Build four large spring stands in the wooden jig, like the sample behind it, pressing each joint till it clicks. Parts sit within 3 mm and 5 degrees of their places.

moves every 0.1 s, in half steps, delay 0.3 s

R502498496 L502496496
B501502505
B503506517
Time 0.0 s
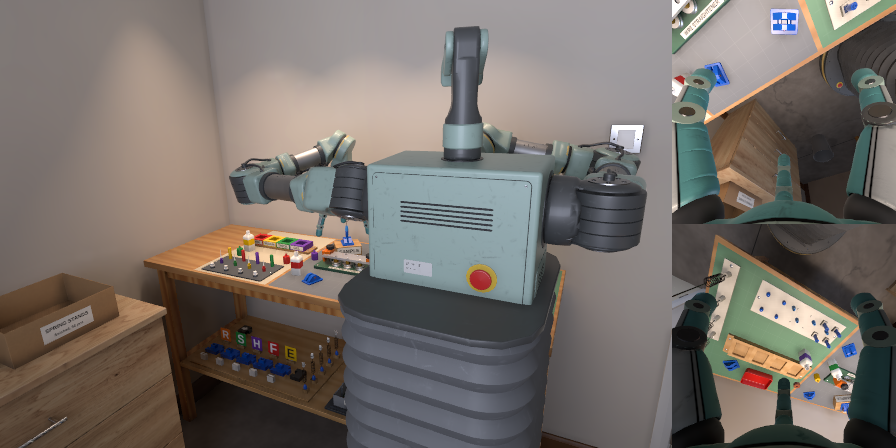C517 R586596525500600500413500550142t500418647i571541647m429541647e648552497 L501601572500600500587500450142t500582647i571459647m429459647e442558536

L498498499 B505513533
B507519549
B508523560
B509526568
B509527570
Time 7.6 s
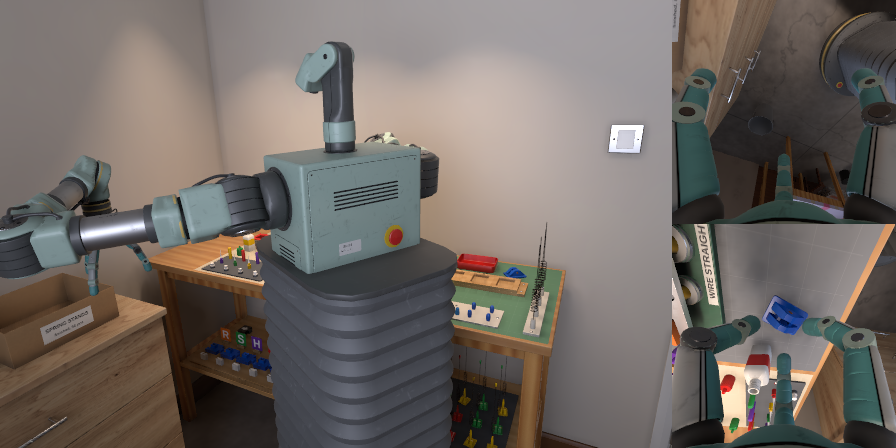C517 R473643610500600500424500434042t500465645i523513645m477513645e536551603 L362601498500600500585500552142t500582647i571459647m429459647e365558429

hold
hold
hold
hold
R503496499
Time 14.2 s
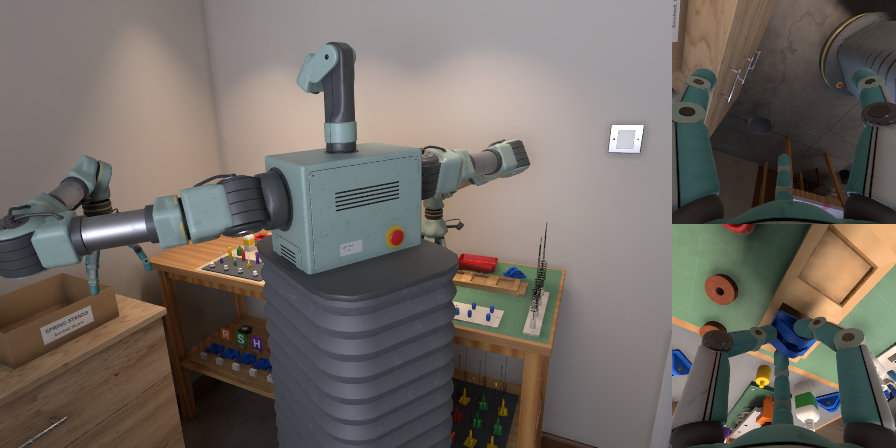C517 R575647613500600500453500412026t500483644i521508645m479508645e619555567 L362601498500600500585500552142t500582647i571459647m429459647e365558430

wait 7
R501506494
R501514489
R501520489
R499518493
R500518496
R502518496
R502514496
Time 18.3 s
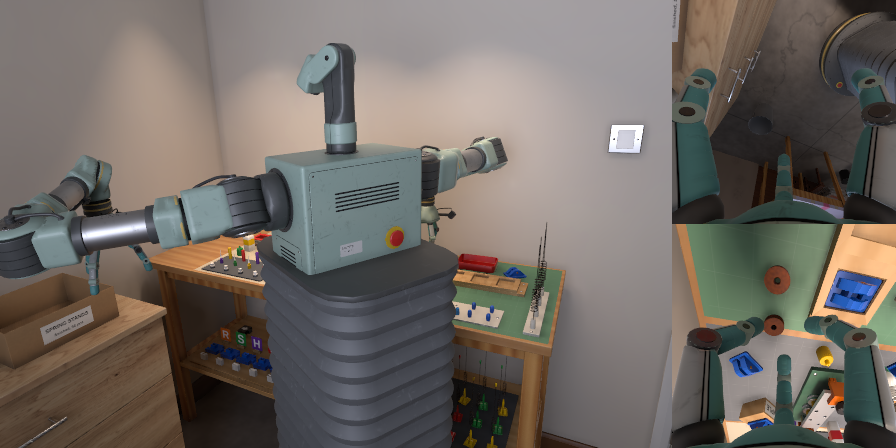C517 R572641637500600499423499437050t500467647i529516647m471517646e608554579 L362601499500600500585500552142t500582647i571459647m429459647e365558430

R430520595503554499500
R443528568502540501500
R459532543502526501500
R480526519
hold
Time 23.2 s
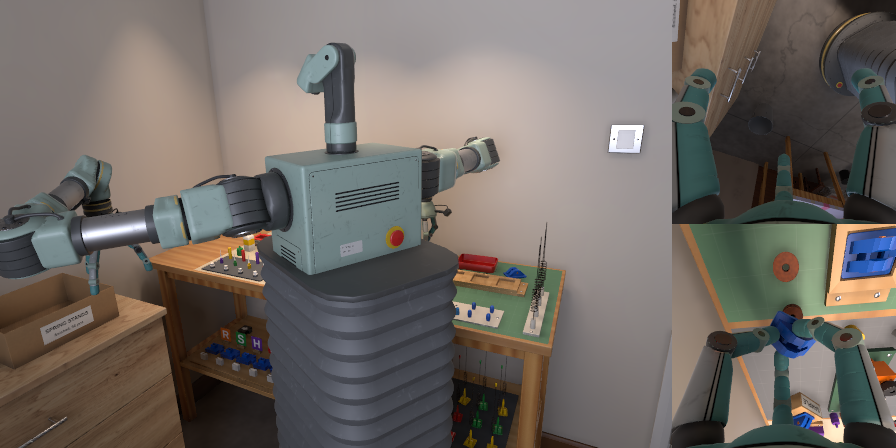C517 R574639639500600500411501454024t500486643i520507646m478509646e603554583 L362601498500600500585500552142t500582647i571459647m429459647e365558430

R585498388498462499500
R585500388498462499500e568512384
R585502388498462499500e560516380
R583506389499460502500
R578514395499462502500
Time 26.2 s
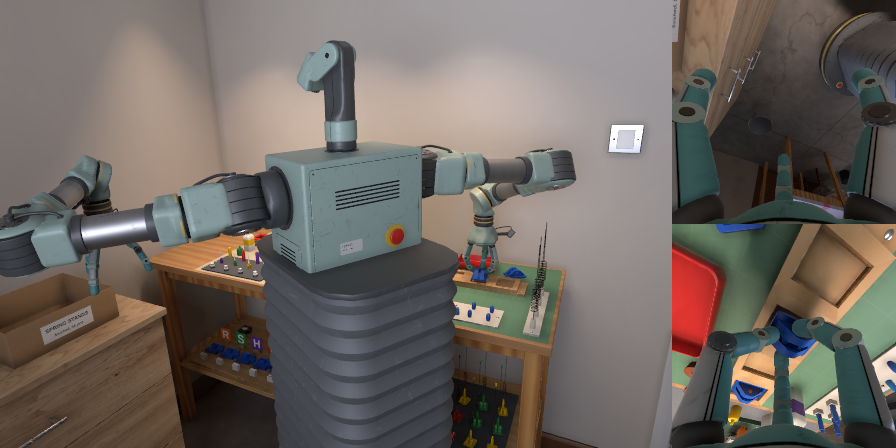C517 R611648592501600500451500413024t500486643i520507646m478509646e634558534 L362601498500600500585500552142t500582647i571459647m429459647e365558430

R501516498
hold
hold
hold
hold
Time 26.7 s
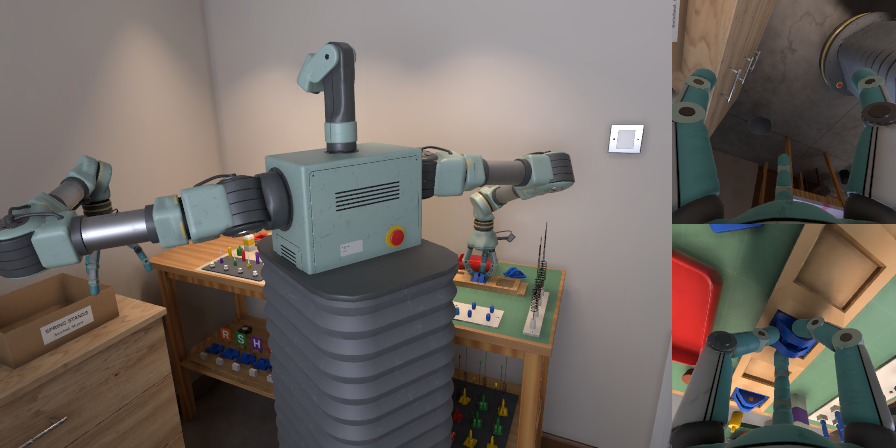C517 R611652593500600500450501414023t500486643i520507646m478509646e634560535 L362601498500600500585500552142t500582647i571459647m429459647e365558430

hold
hold
R498500499
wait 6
R501498498t500499500i490498496m510498497
R501496498t500494501i496501498m505501498
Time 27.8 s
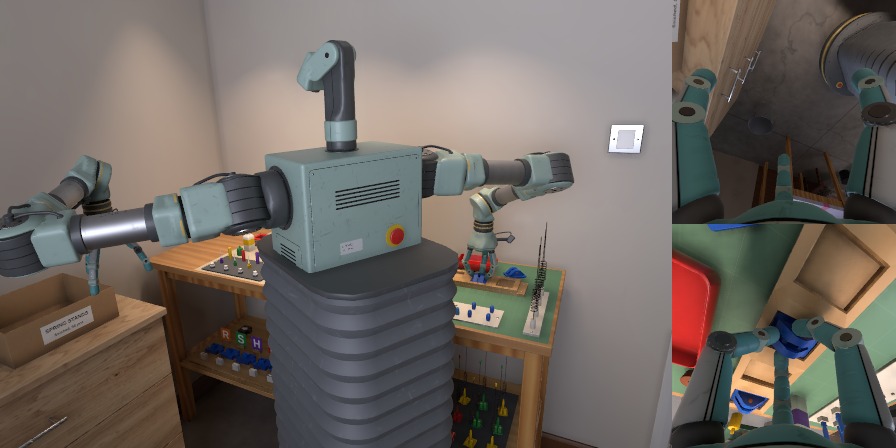C517 R611653593500600501450501414023t500486643i520507646m478508645e634560535 L362601498500600500585500552142t500582647i571459647m429459647e365558430

Rt500486503i504506501m497505501
R501492498t500483503i508508501m493508501
R501478498i508509501m493508501
R503462499500502500500i506507501
R515454501500510500500i502503500m498502500
R532452507500524500500
R559458515500544500500
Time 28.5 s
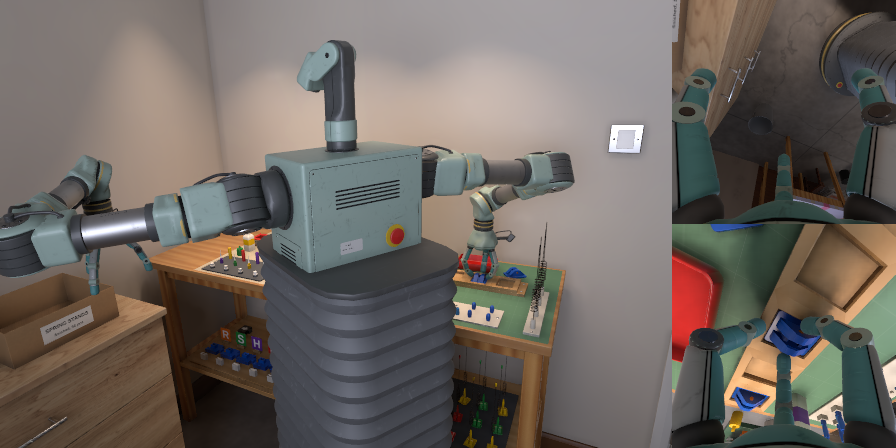C517 R611651593500600501450501414047t500468647i528515646m473516646e634560535 L362601498500600500585500552142t500582647i571459647m429459647e365558430

R583466525500562500500e503502490
R601474531500572500500e499512502
R607480532499578502500
R609484533500580500500
R607490532500580500500
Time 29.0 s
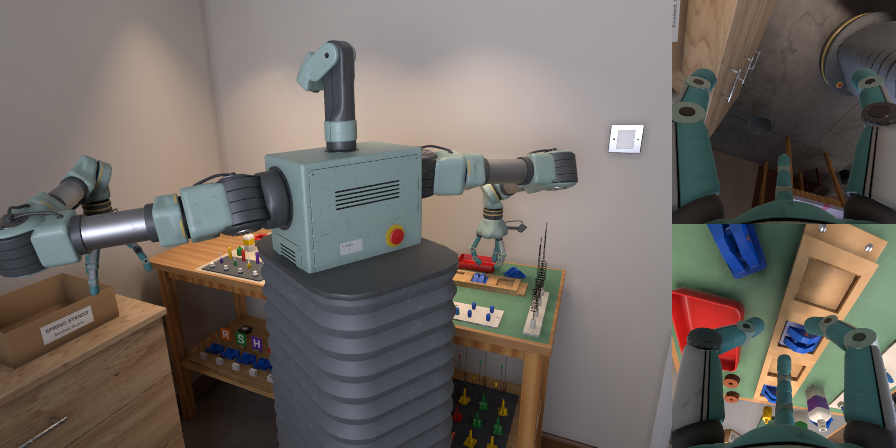C517 R620643596500600500430501429050t500467647i529517646m471517646e635558532 L362601498500600500585500552142t500582647i571459647m429459647e365558430

R596504527501572498500
R581518521501560498500
R556538514501540498500e489522537
R532550507500524500500e488522530
R514540503e491520518
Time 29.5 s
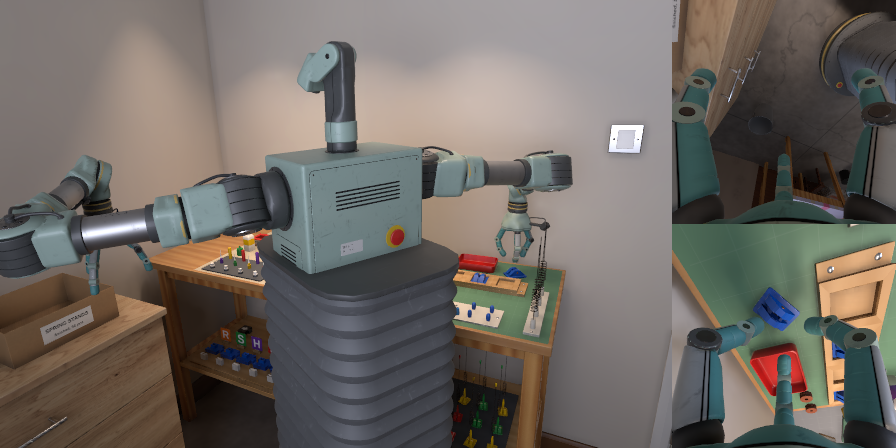C517 R642642602500600500403500475050t500467647i529517646m471517646e634560535 L362601498500600500585500552142t500582647i571459647m429459647e365558430

R504522500
hold
hold
hold
R499510497501498498500
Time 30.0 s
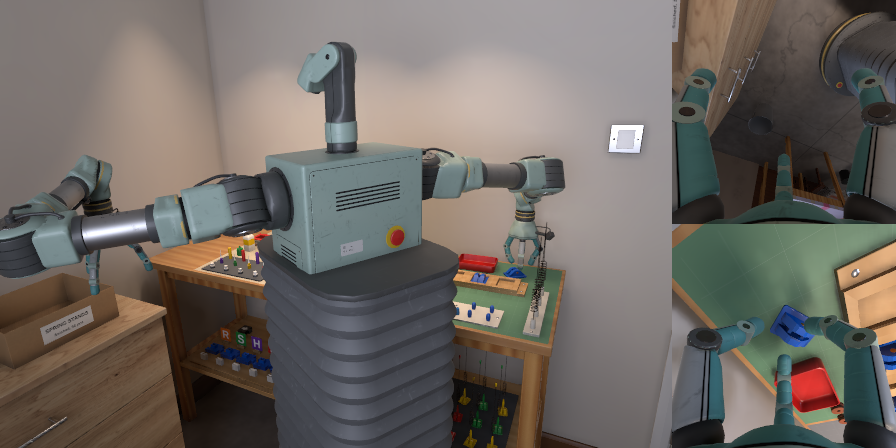C517 R647649604500600500401500490050t500467647i529517646m471517646e632563541 L362601498500600500585500552142t500582647i571459647m429459647e365558430

R499522497
R499528497
R499524497
R499514497
R501506498
hold
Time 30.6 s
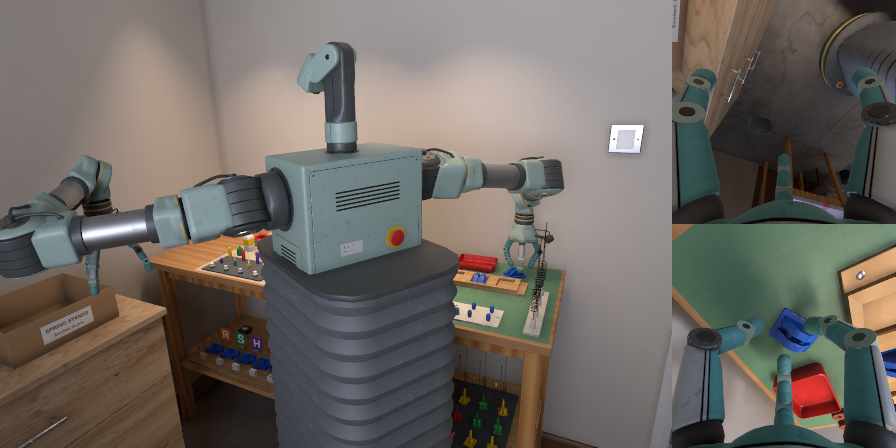C517 R647652604500600500401500489050t500467647i529517646m471517646e631564542 L362601498500600500585500552142t500582647i571459647m429459647e365558430

hold
hold
R499498497t500505500i497498500m503498500
R499500497t500512500i490494500m510494500
Rt500512500i490494500
Rt500506500i491495500m509494500
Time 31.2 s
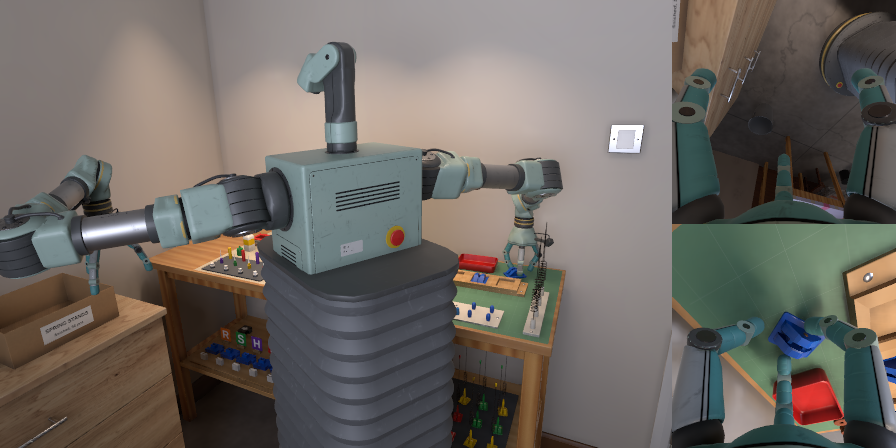C517 R647655604501600500401501489050t500467647i529517646m471517646e631565542 L362601498500600500585500552142t500582647i571459647m429459647e365558430

Ri499500499m501499499
Rt500502498i495498497m505498497
R501496498t500506497i491496496m509496496
R500494500t500507496i489495495m511495495
R501484498t500505498
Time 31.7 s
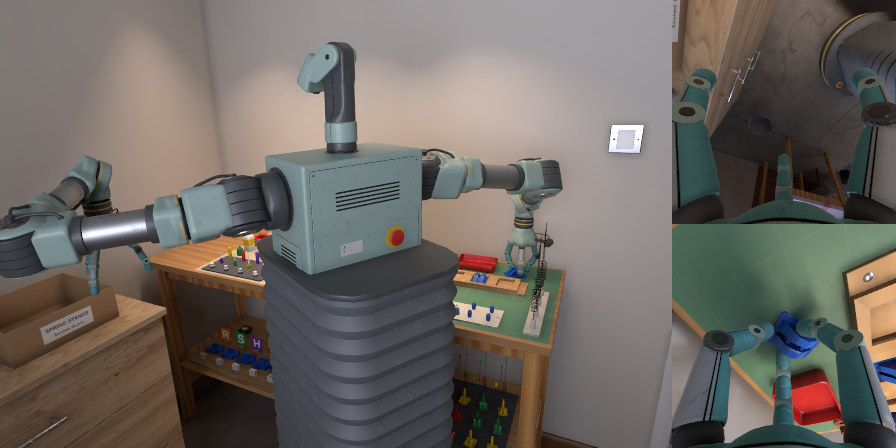C517 R647655604500600500401500489031t500479647i522511647m478511647e631565542 L362601498500600500585500552142t500582647i571459647m429459647e365558430

R497472496500498500500m510497496
R492460489500490500500
R484452479500476500500
R469456463500454500500
R456466448500436500500e519484438
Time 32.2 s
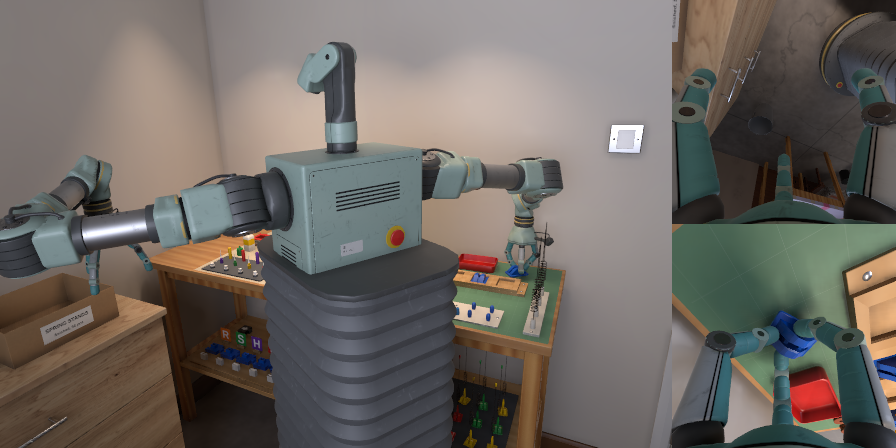C517 R647654604501600500401501489024t500485643i521508645m479508645e631564542 L362601498500600500585500552142t500582647i571459647m429459647e365558430

R446480438500422500500e517486433
R441488434500414500500e515484432
R439494433500412500500e513480437
R441498434500414500500e509484449
R450506442499426502500
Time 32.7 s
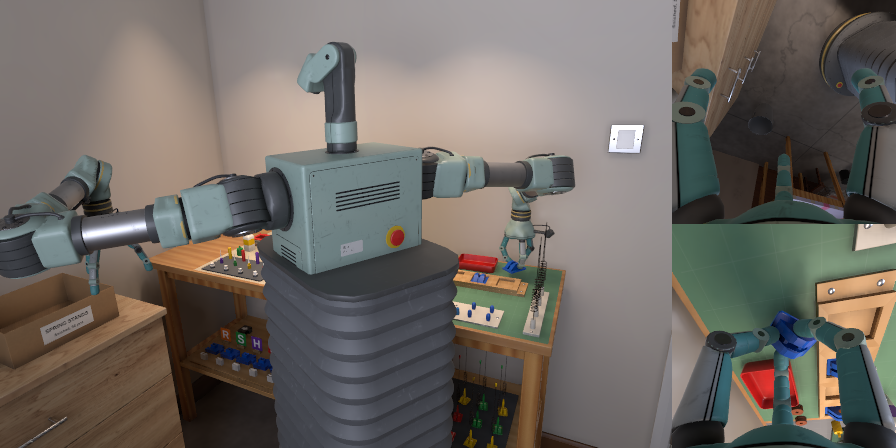C517 R641646597501600500409501458024t500486643i521508645m479508645e634561532 L362601498500600500585500552142t500582647i571459647m429459647e365558430

R460512454499442502500
R476514471499464502500
hold
R496502494
hold
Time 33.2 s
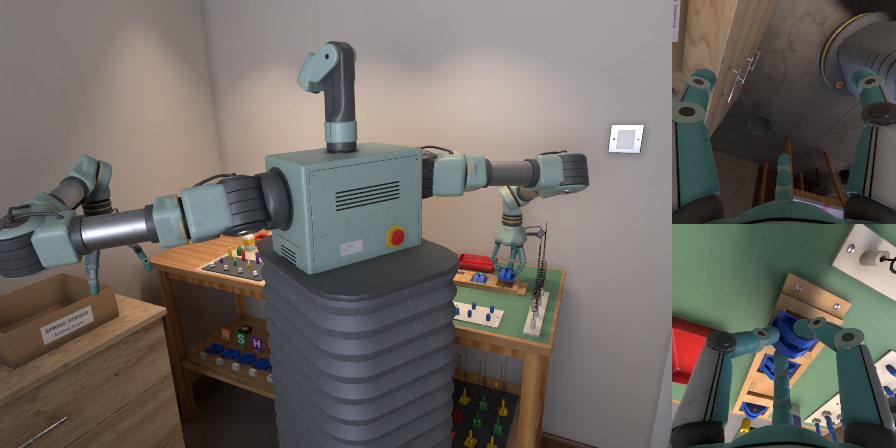C517 R630647585501600500445501416024t500486643i521508645m479508645e636558521 L362601498500600500585500552142t500582647i571459647m429459647e365558430

R499498497500500500500
hold
hold
hold
hold
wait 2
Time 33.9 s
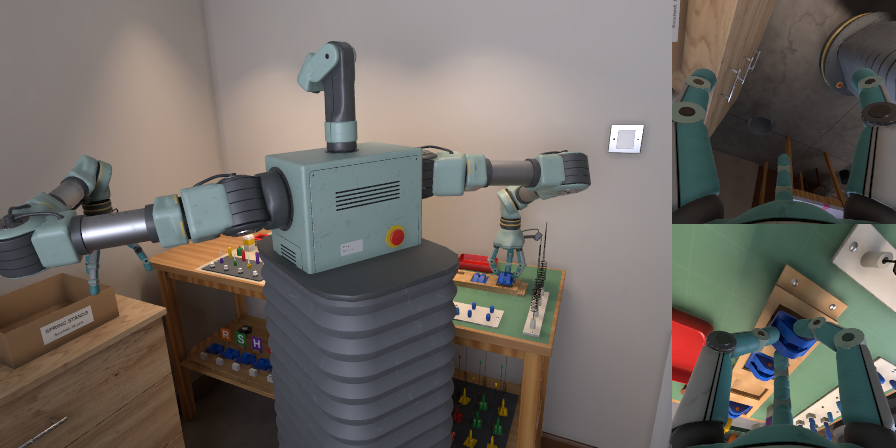C517 R628648583500600500452500412024t500486643i521508645m479508645e636557521 L362601498500600500585500552142t500582647i571459647m429459647e365558430

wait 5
R501502498500498500500
R501508498
R501512498
R501514498500498500500
R501516498
R501518498
R501514498
hold
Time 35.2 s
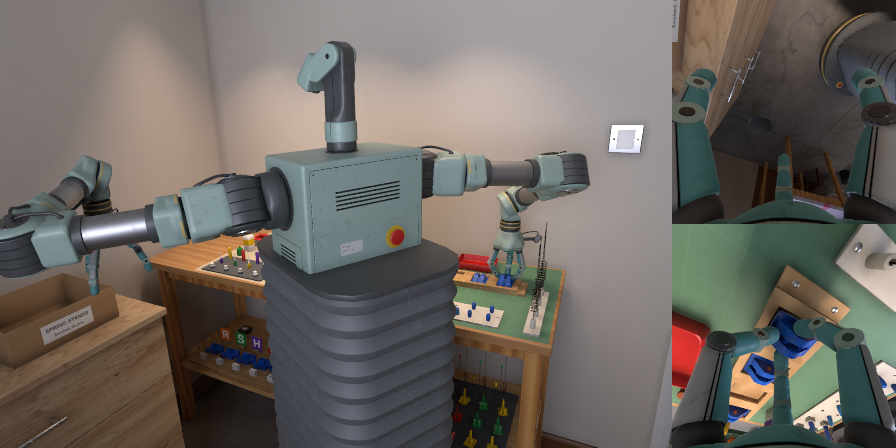C517 R628650583500600500453500412024t500486643i521508645m479508645e636558521 L362601498500600500585500552142t500582647i571459647m429459647e365558430

hold
hold
hold
hold
hold
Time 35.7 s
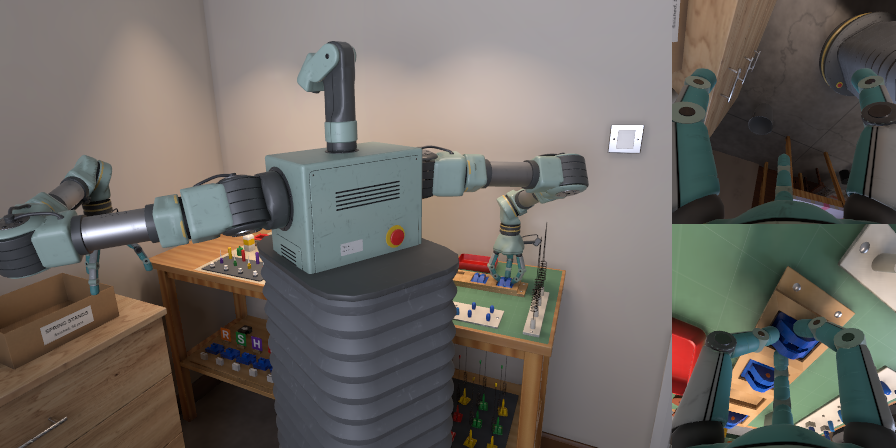C517 R628653583500600500453500412024t500486643i521508645m479508645e636559522 L362601498500600500585500552142t500582647i571459647m429459647e365558430

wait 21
Rt500499500m509499497
R499496497t500495502i495501499m505501499
R499494497t500489503i500504501m500504501
R501490498t500488503i503506501m497505501
R501478498i503506501m497506501
R502460496i502505501m497506501
R499432497i501502500m499503500e504474478
R499406497m500501500e504468473
R499384497i500499500m500499500
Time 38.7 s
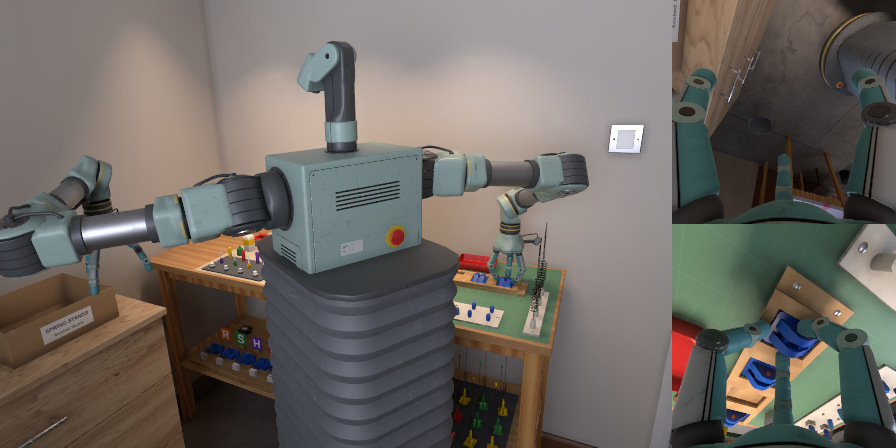C517 R628652583500600500453500412037t500474646i523513646m476512646e636558522 L362601498500600500585500552142t500582647i571459647m429459647e365558430

R501368498
R501362498
R498358499e498446481
R499358497
R499358497
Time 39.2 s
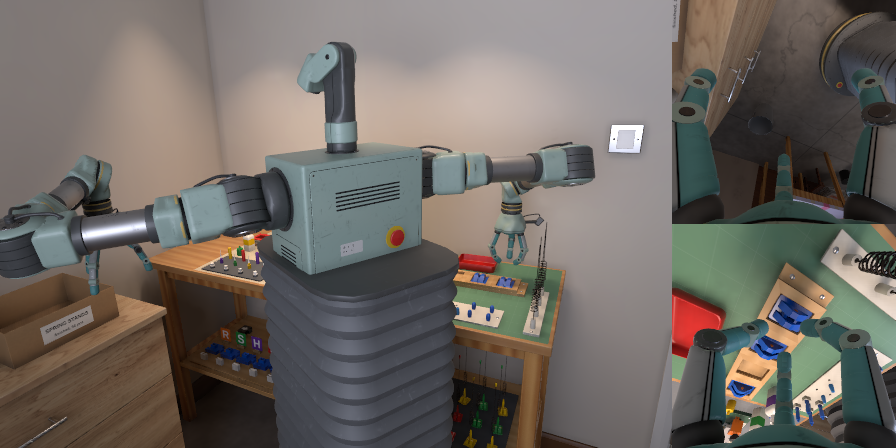C517 R628636583500600500453500412040t500472647i524514647m475515646e637551517 L362601498500600500585500552142t500582647i571459647m429459647e365558430

R501358498
R499360497
R499374497e489444499
R499396497
R501434498
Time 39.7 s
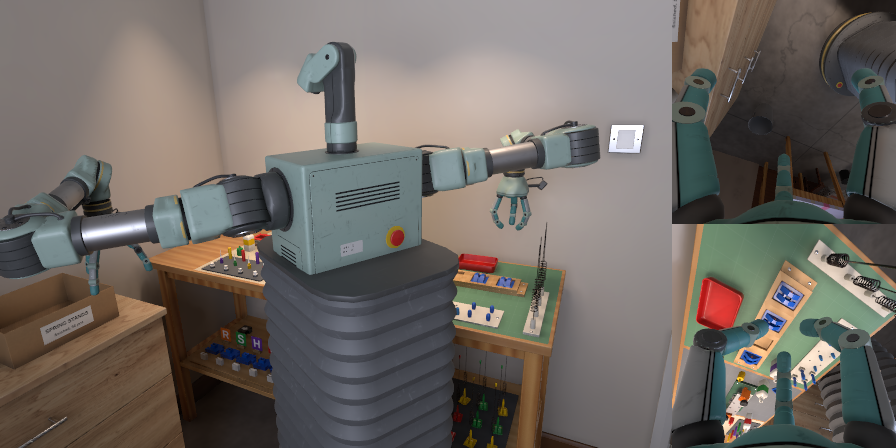C517 R628608583501600500453500412040t500472647i524514647m475514647e636539513 L362601498500600500585500552142t500582647i571459647m429459647e365558430

R501466498
hold
hold
hold
hold
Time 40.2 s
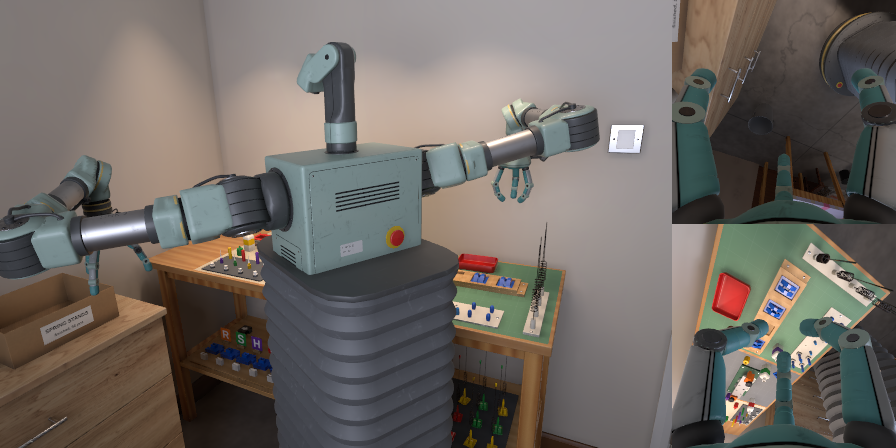C517 R628587583501600500453500412040t500472647i524514647m475514647e634530513 L362601498500600500585500552142t500582647i571459647m429459647e365558430

B500501495
B501502486
B501504474
B502506464
B502508455
B503509447
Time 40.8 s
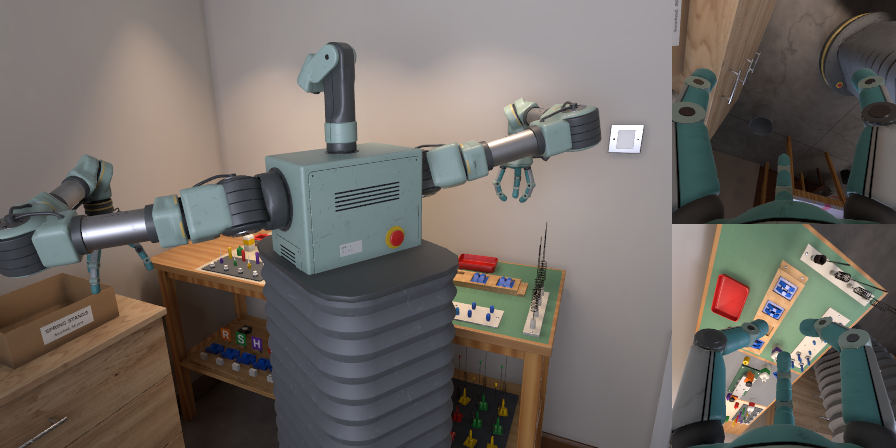C517 R630586581500600500452500412040t500472647i524514647m475514647e634530511 L362601501500600500586500551142t500582647i571459647m429459647e364558432

B503510439
B504511432
B504511426
B504512422
B504513419
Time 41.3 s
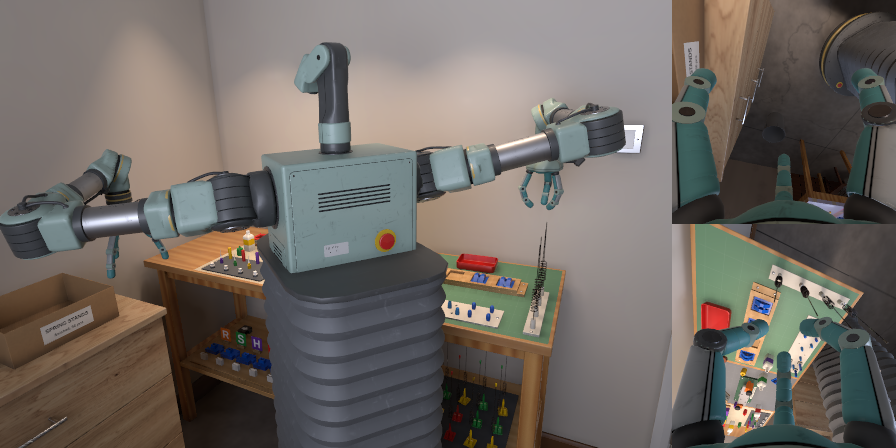C517 R641586557500600500437500422040t500472647i524514647m475514647e634530487 L364601524500600500594500535142t500582647i571459647m429459647e354558456

B505513418
B505513418
B505513419
R500498500 B504513422
B504512426
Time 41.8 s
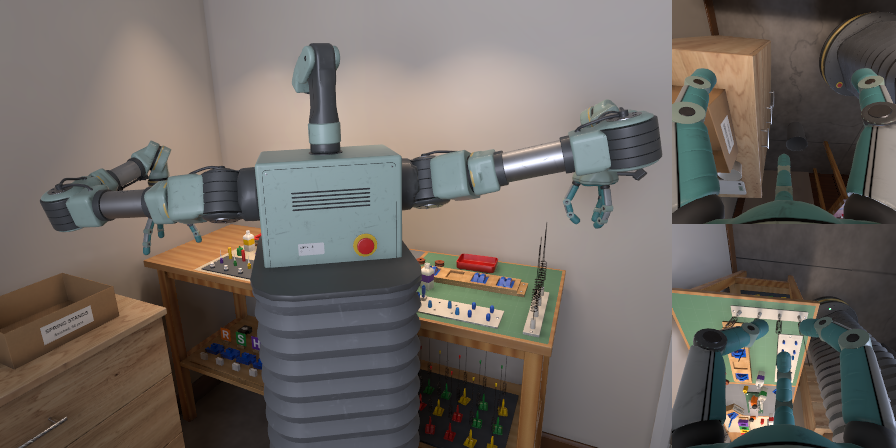C517 R652586518500600500420500441040t500472647i524514647m475514647e625530448 L375601557500600500600500510142t500582647i571459647m429459647e348558499

B504511432
B503509439
B503508447
B502507455
B502506464
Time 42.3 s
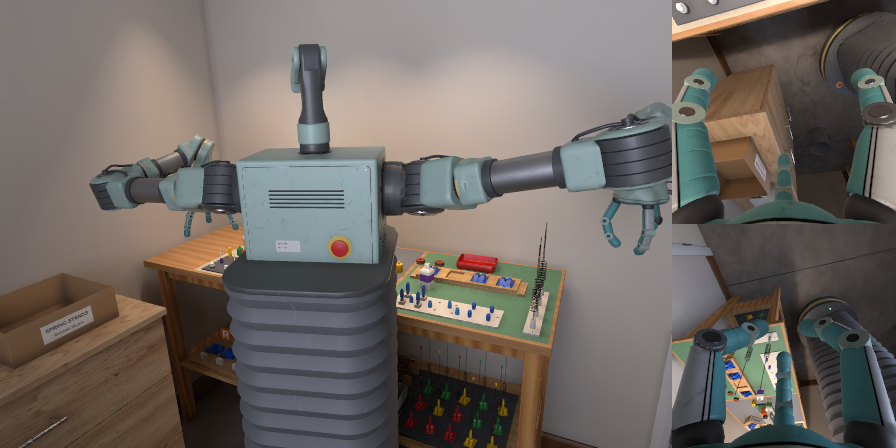C517 R650586470500600500405500468040t500472647i524514647m475514647e606530415 L399601592500600500598500479142t500582647i571459647m429459647e354558540

B501504475
B501502486
hold
hold
hold
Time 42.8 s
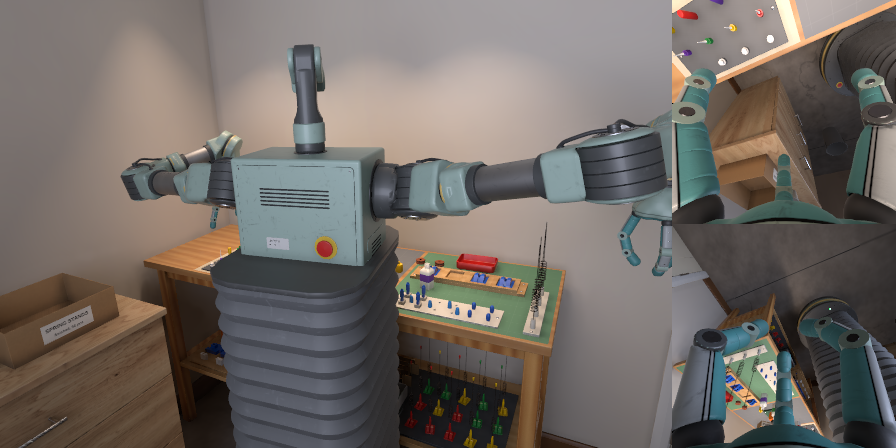C517 R644586447500600500401500483040t500472647i524514647m475514647e592530399 L414601606500600500593500464142t500582647i571459647m429459647e362558562

hold
hold
R487486509500496500500t500497500i502501500m498501500
R474478525500490500500t500495500i504503500m496502500
R450482553500478500500t500495500
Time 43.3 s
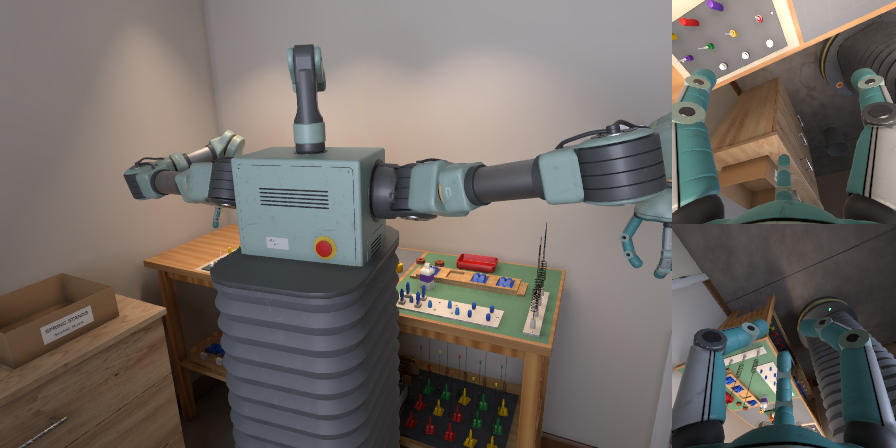C517 R644586446500600500401500484040t500472647i524514647m475514647e592530399 L416601606500600500593500463142t500582647i571459647m429459647e363558563

R429496577500470500500i503502500
R414510594500462500500m499501500e526518515
R406518601500460500500
R405522603502458501500
R404524602502458501500
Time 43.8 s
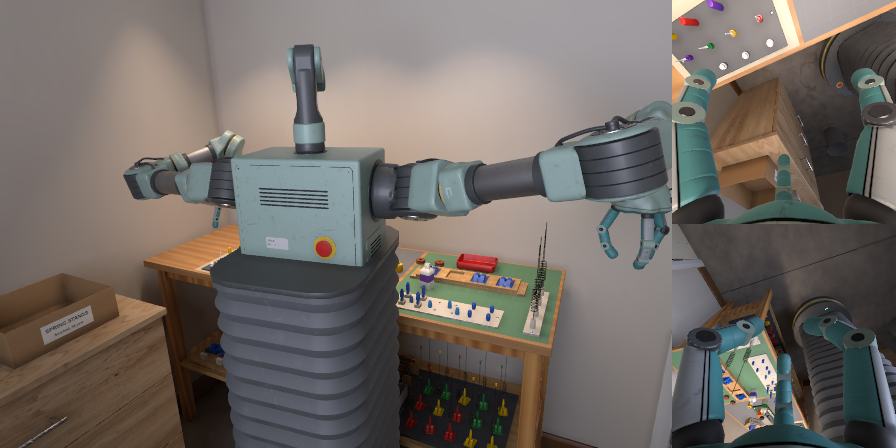C517 R636584455500600499404500472049t500467647i528516647m472516647e592529399 L415601606500600500593500463142t500582647i571459647m429459647e363558563

R405524600502458501500
R405526600502460501500e575540574
R406526601502460501500
R405528603502460501500
R406528601500458500500
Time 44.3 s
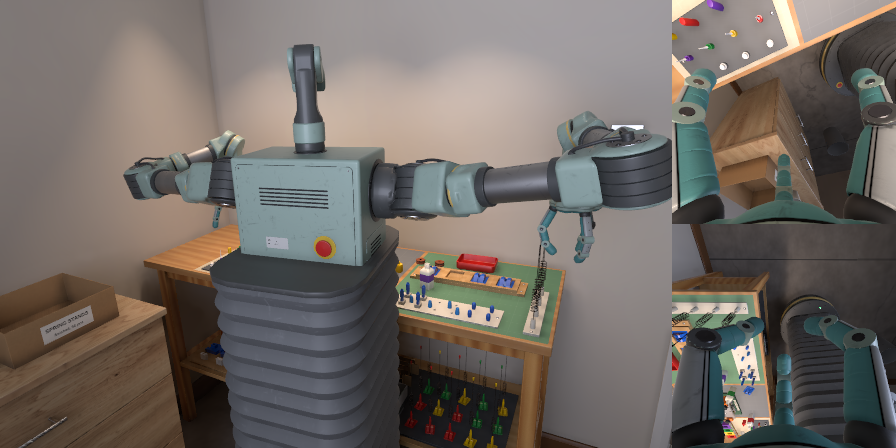C517 R619588474501600500415500448050t500467647i529517647m472516647e602533406 L415601606500600500593500463142t500582647i571459647m429459647e363558563

R406528601499458502500
R421524589501464503500
R447514559
hold
hold
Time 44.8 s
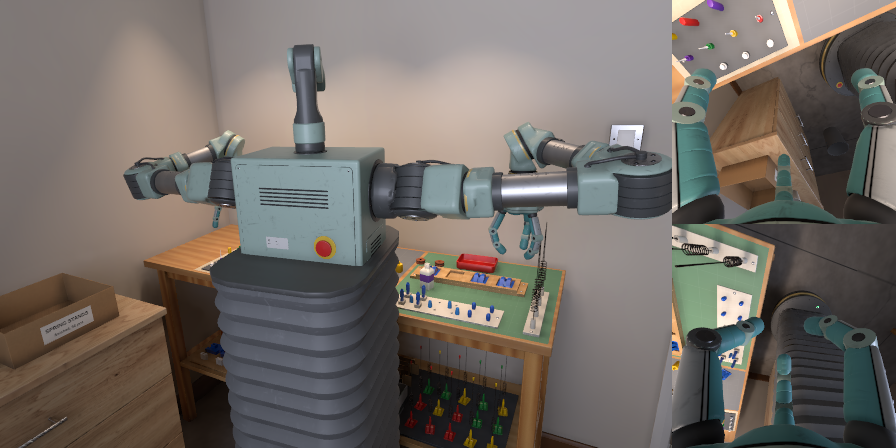C517 R598595497501600499435500424050t500467647i529517647m472516647e619544429 L415601606500600500593500463142t500582647i571459647m429459647e363558563

hold
hold
hold
hold
hold
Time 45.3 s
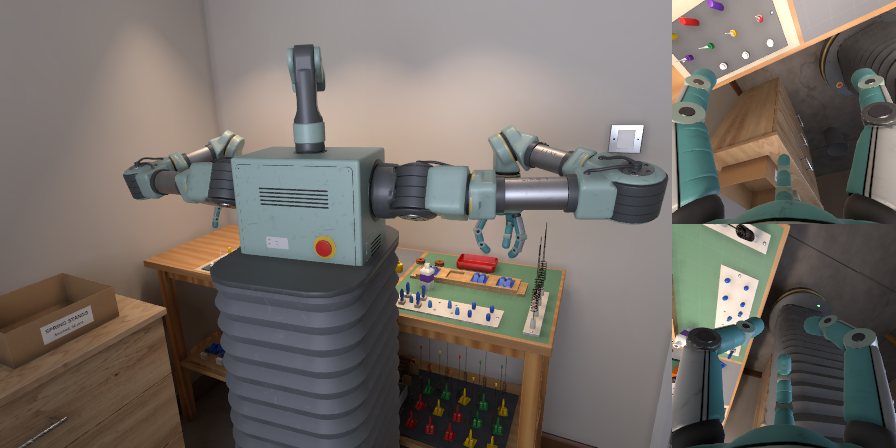C517 R593596503500600500441500420050t500467647i529517647m472516647e625550441 L415601606500600500593500463142t500582647i571459647m429459647e363558562

R496488518500494500500
R487480540500490500500
R466488575500478500500
R445506604500470500500
R426526620500462500500
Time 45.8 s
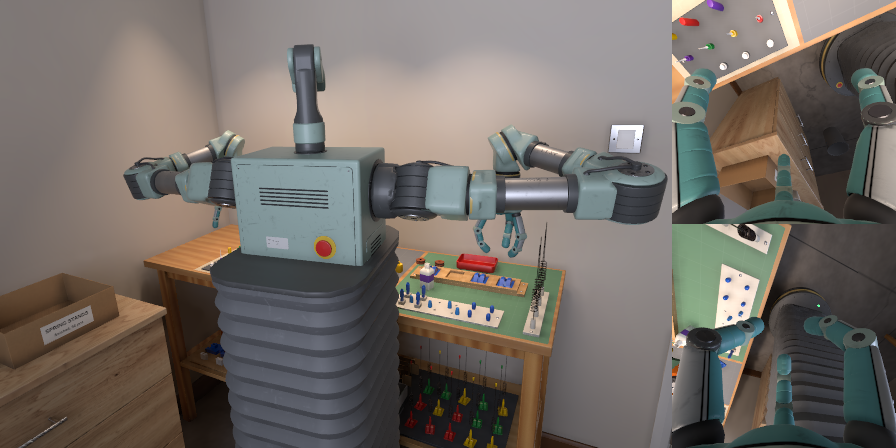C517 R593596504500600500442500419050t500467647i529517647m472516647e625550442 L415601606500600500593500463142t500582647i571459647m429459647e363558562

R416536622500460500500
R410540612501458498500
R406542601501458498500
R402542592503458499500e454524653
R398544586502460501500e450514640
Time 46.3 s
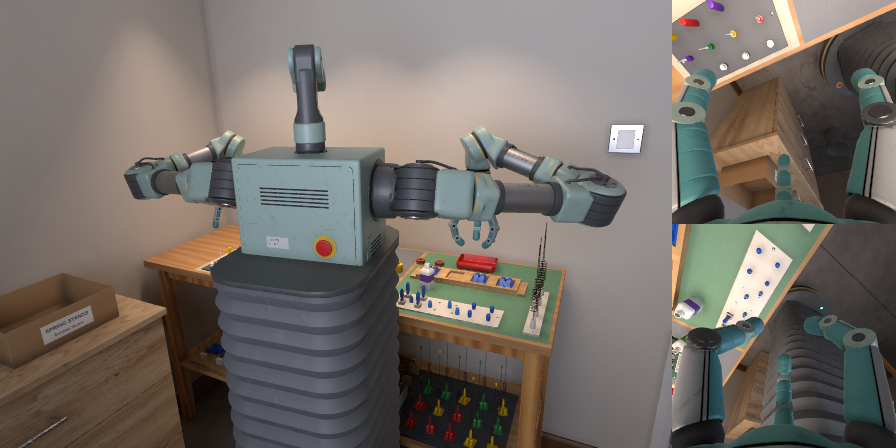C517 R581599526499600499461499408050t500467647i529517647m472516647e628562475 L416601607500600500593500463142t500582647i571459647m429459647e363558562

R395546583502460501500e439516635
R396546581502460501500e429522628
R396548581502458501500
R398548582502458501500
R400550583502460501500
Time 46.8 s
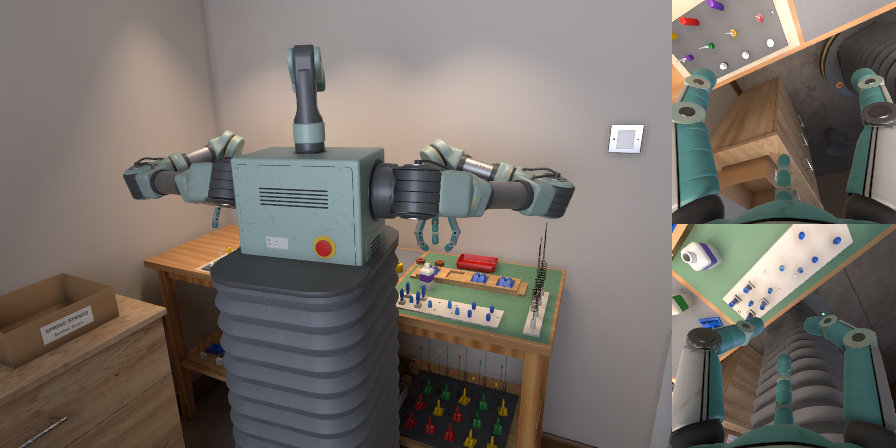C517 R561608545500600499489499401050t500467647i529517647m472516647e620567506 L415601606500600500593500463142t500582647i571459647m429459647e363558562

R401550585502460501500
R405552590502460501500
R408554593502460501500
R412560595502460501500
R415566592502462501500e401532563
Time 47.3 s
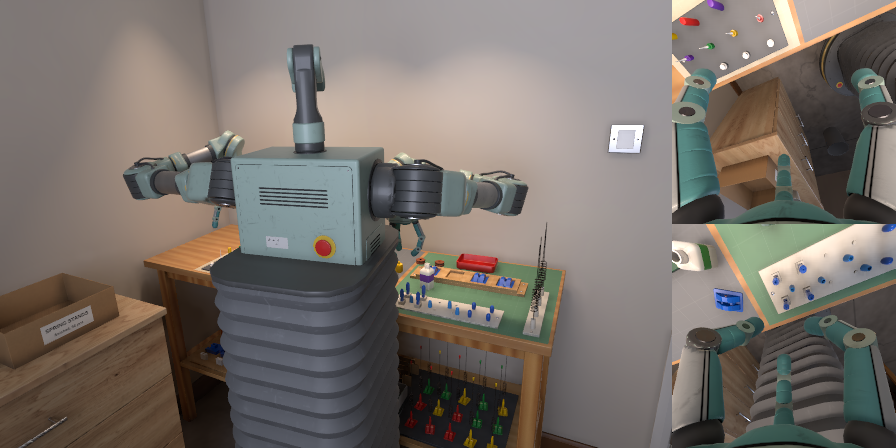C517 R540619563500600499518499402050t500467647i529517647m472516647e603572529 L415601606500600500593500463142t500582647i571459647m429459647e363558562

R424580583502466501500e405540549
R435594569502472501500e415538539
R458600546502480501500
R477592524
R492564507
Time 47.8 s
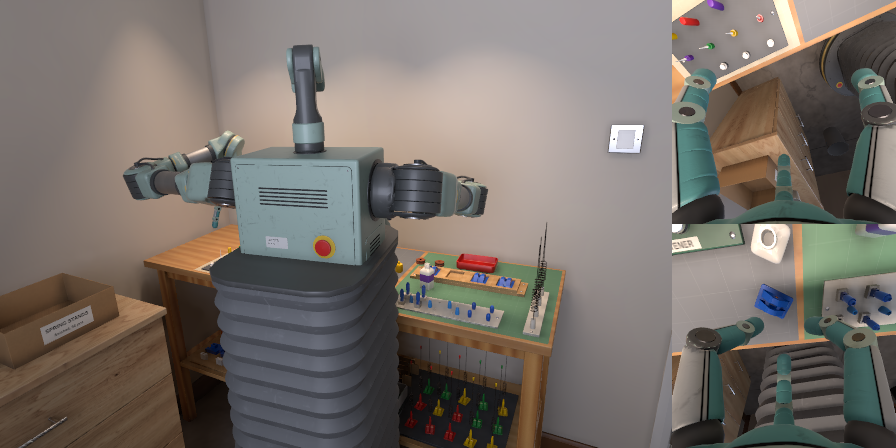C517 R524631580500600499542499409050t500467647i529517647m472516647e584577544 L415601606500600500593500463142t500582647i571459647m429459647e363558562

R498534499
hold
hold
hold
hold
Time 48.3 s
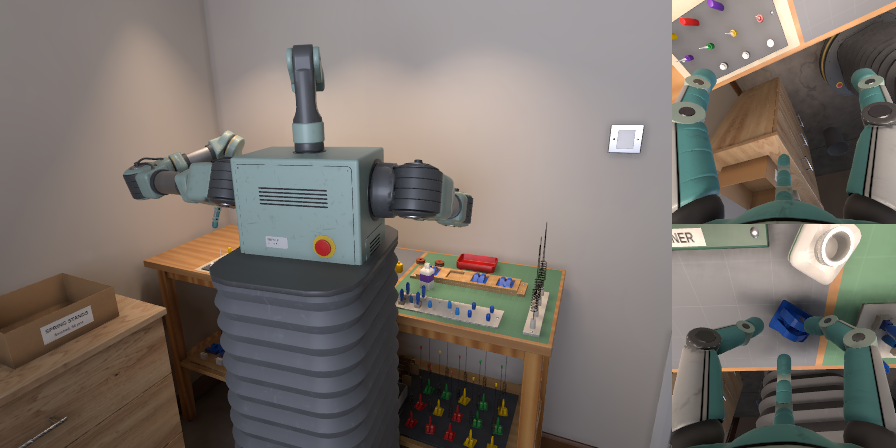C517 R519647587500600500549500413050t500467647i529517647m472516647e576584546 L415601606500600500593500463142t500582647i571459647m429459647e363558562

hold
R504496497
R505496498
hold
R504496497
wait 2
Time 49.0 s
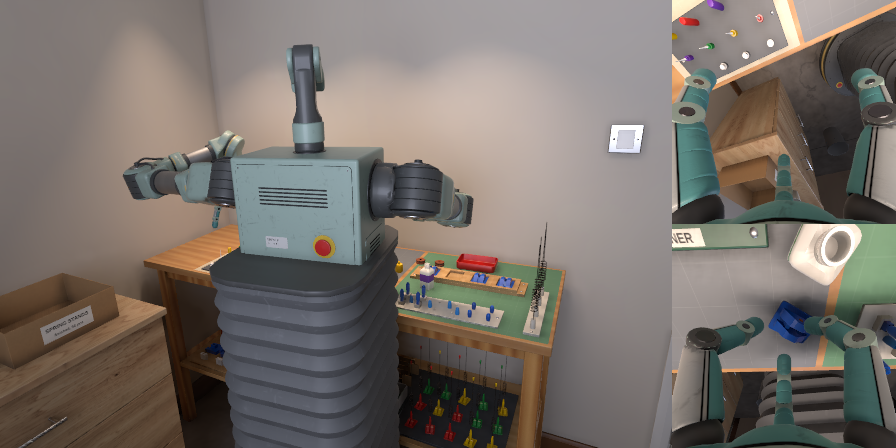C517 R519648587500600500549500413050t500467647i529517647m472516647e576584545 L415601606500600500593500463142t500582647i571459647m429459647e363558562

R502514501
R500530504500502500500
R501540503
R500536500
R501522498
hold
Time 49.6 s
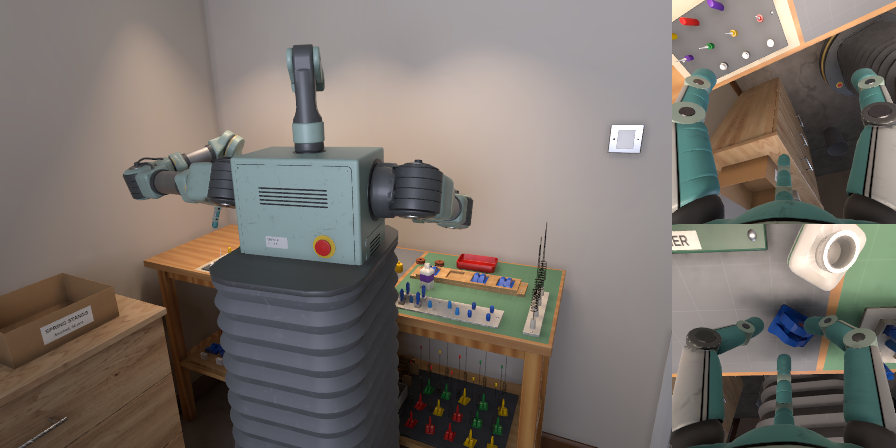C517 R519650587500600500549500413050t500467647i529517647m472516647e576585545 L415601606500600500593500463142t500582647i571459647m429459647e363558562

R499502497
hold
hold
hold
R501498498t500508500i492495500m507496500
